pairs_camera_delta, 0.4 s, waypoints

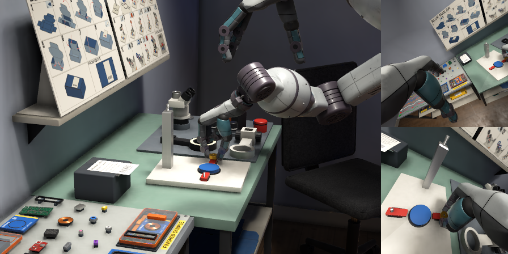R 68 75 1838, -1 96 28, -82 -17 54, 9, tips 21 39 153, 24 79 154, 9 56 79. L 148 -148 1282, -1 95 30, 98 8 -21, 119, tips 22 14 152, 30 -130 154, 6 -130 154. Base. Camera 662, 1 -96 -30

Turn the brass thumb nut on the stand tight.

R: position x=+0 y=+0 z=+0 rotation rx=+0.4 ry=+0.3 rz=+0.1 grip=+2 thumb thumb_x=+0 thumb_y=-2 thumb_z=+0 index index_x=+0 index_y=+2 index_z=+0 middle middle_x=+0 middle_y=+0 middle_z=+0 | L: position x=+0 y=+0 z=+0 | base forward=+0 left=+0 turn_left=+0.0
